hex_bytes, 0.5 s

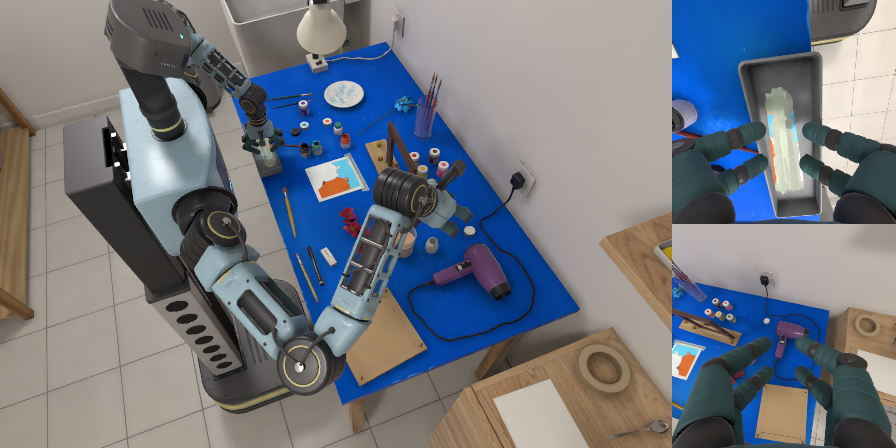R 190 744 528, 52 77 37, 57 1 -82, 24, tips 19 -20 131, 19 20 131, -19 20 131, -19 -20 131. L -293 1142 1083, -1 100 0, -98 -1 -20, 31, tips 19 23 110, 19 -23 110, -19 -23 110, -19 23 110. Base. Camera 1185, -4 83 56, 100 5 0

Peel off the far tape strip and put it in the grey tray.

800800800800800800C96800800800800800800800800800800800800C354A480A7D180C77EE018007BA7F58008577E68008567E68007A57E6800800800
